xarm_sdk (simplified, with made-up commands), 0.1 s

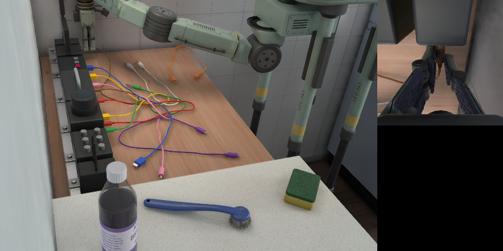R 762 -384 60, 0 1 -100, 1 -100 -1, 12. Base. Camera 930 1130 714, -31 -77 -56, -94 33 7
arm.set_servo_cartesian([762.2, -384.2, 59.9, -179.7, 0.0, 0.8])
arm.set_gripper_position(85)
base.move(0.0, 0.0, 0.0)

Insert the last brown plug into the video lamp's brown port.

arm.set_servo_cartesian([767.2, -384.2, 59.9, -179.7, -0.1, 0.8])
arm.set_gripper_position(0)
base.move(0.2, 0.0, 0.0)
